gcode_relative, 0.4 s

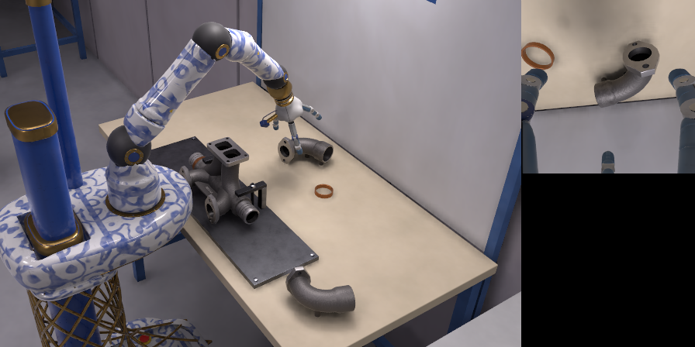R 645 72 166, 42 6 -91, 48 83 28, 142, tips 0 -82 147, 71 41 147, -71 41 147. Base. Camera -395 -1319 1231, 44 68 -58, 85 -53 2

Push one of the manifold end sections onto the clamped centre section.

G91 G1 X45.3 Y30.2 Z-14.6 A3.0 B13.3 C2.3 S142.1
M100 (base) 0.0 0.4 0.0
